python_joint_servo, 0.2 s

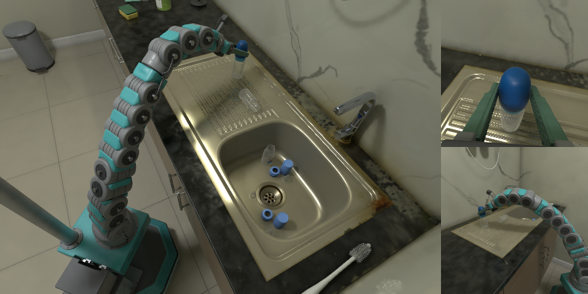R joints 23 11 -2 6 -12 22 -163, 738 -318 309, 68 -51 -53, -60 -80 0, 48. Torso joints 197. Camera -166 -493 904, 57 15 -81, 30 -95 4
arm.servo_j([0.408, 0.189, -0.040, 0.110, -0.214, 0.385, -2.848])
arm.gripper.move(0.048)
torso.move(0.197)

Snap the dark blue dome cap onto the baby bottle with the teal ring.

arm.servo_j([0.416, 0.169, -0.047, 0.147, -0.224, 0.341, -2.815])
arm.gripper.move(0.035)
